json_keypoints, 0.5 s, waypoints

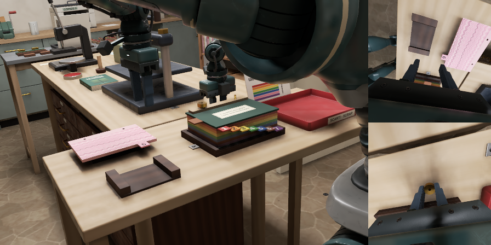R 576 -178 18, 2 -1 -100, -14 -99 1, 25. L 465 171 181, 0 0 -100, 99 -14 0, 50. Base. Camera -252 615 423, 74 -58 -35, -64 -77 -8
{"right": {"points": [574.4, -176.4, 137.8, 579.5, -155.5, 17.6, 573.1, -200.1, 18.0]}, "left": {"points": [465.2, 171.0, 301.1, 500.0, 166.3, 181.1, 430.4, 176.5, 181.1]}, "base": [0.0, 0.0, 0.000]}

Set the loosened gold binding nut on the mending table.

{"right": {"points": [573.7, -175.7, 137.8, 580.3, -146.4, 17.5, 571.0, -207.7, 18.1]}, "left": {"points": [465.5, 170.7, 301.1, 500.2, 166.1, 181.1, 430.7, 176.2, 181.1]}, "base": [-0.1, 0.2, 0.000]}
